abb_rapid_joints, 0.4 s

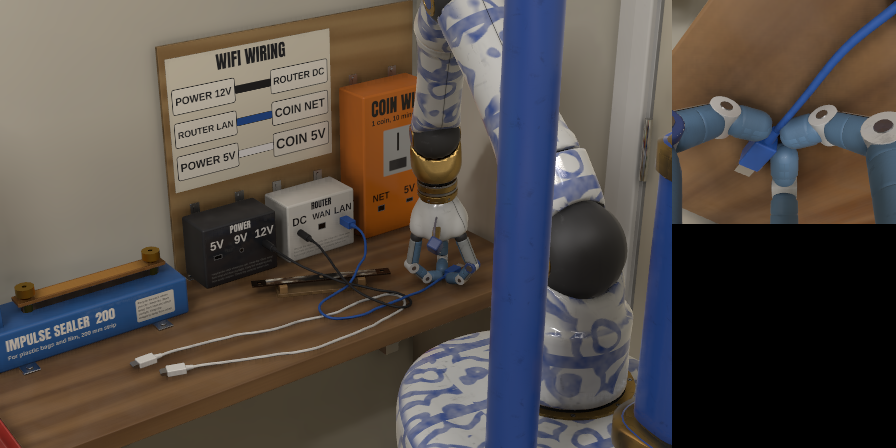R joints -4 39 -16 111 11 28 -45, 504 -91 -1, 6 -10 -99, 89 46 1, 10, tips 0 -17 132, 5 3 132, -13 8 133. Torso joints 501. Base. Camera -832 681 790, 83 -37 -41, -41 -91 -2
MoveAbsJ [-4.4,38.8,-16.4,110.8,10.7,28.0,-44.5], vmax, fine, tool0;
g_MoveTo 10.0;
Set_thumb [0.0,-17.2,132.2];
Set_index [5.2,3.3,132.0];
Set_middle [-13.4,8.1,132.5];
Set_torso [500.7];
Set_base [0.0,0.0,0.0];

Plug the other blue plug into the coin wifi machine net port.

MoveAbsJ [-4.4,38.9,-16.3,110.8,10.8,27.8,-44.5], vmax, fine, tool0;
g_MoveTo 0.0;
Set_thumb [0.0,-7.2,127.3];
Set_index [-4.1,-2.2,123.6];
Set_middle [-1.3,0.9,124.8];
Set_base [0.1,0.0,0.0];
